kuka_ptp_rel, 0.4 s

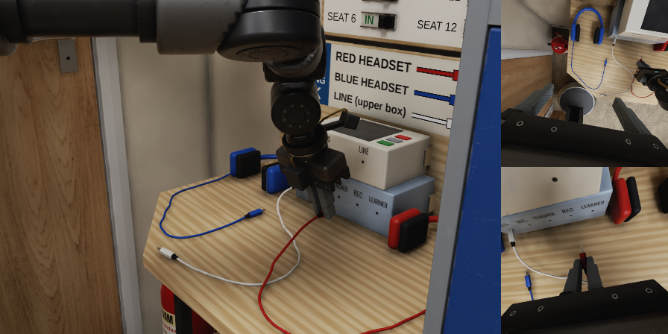R joints 91 29 -111 83 -55 -12 136, 662 -238 787, 37 5 -93, 12 -99 0, 11. L joints 128 -9 -125 62 -74 52 156, 582 28 1084, 0 0 -100, 0 -100 0, 110. Torso joints 654. Camera 122 -839 1166, 51 78 -36, 84 -55 0

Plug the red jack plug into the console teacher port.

R: PTP_REL {A1 -2.08, A2 -10.25, A3 -0.65, A4 -13.35, A5 0.86, A6 3.01, A7 0.13}
R: GRIP(0.0)
L: PTP_REL {A1 0.12, A2 -0.26, A3 -0.26, A4 -0.34, A5 -0.06, A6 0.38, A7 -0.21}
SET_torso({t1 -1.3})
